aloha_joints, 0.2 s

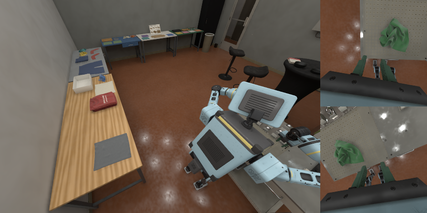R joints 126 47 -86 120 -84 94 -96, 438 -187 282, 17 1 -98, -18 -98 -4, 40. L joints 118 47 -76 121 93 -101 64, 437 194 281, 18 0 -98, -17 -99 -3, 40. Torso joints 442. Base. Camera -663 -175 1187, 28 63 -72, 91 -41 0
[2.065, 0.817, -1.330, 2.107, 1.620, -1.758, 1.116, 0.37, 2.207, 0.816, -1.499, 2.097, -1.467, 1.646, -1.671, 0.37, 0.442, 0.000, 0.000, 0.000]

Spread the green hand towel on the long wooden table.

[2.061, 0.818, -1.333, 2.109, 1.615, -1.757, 1.133, 0.31, 2.198, 0.791, -1.504, 2.092, -1.470, 1.642, -1.626, 0.31, 0.442, 0.000, 0.000, 0.000]
